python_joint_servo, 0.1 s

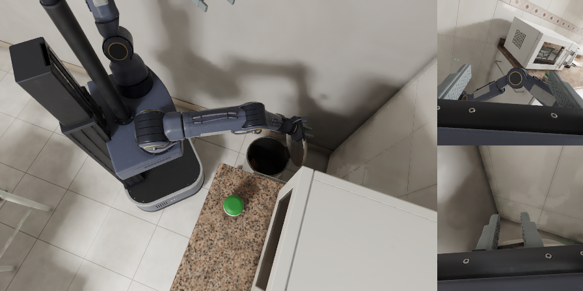R joints 15 85 0 57 29 -31 140, 745 -320 614, 78 -30 -54, -36 -93 1, 29. L joints -10 2 -7 113 75 65 83, 410 42 1173, 25 -97 -7, -93 -26 27, 110. Torso joints 438. Camera 85 -652 1782, 18 36 -92, 91 -42 1
right.servo_j([0.263, 1.489, 0.006, 0.999, 0.510, -0.546, 2.441])
right.gripper.move(0.029)
left.servo_j([-0.171, 0.031, -0.119, 1.973, 1.308, 1.127, 1.449])
left.gripper.move(0.110)
torso.move(0.438)

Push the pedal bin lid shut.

right.servo_j([0.290, 1.451, 0.038, 1.158, 0.415, -0.652, 2.517])
right.gripper.move(0.030)
left.servo_j([-0.171, 0.032, -0.119, 1.971, 1.308, 1.126, 1.450])
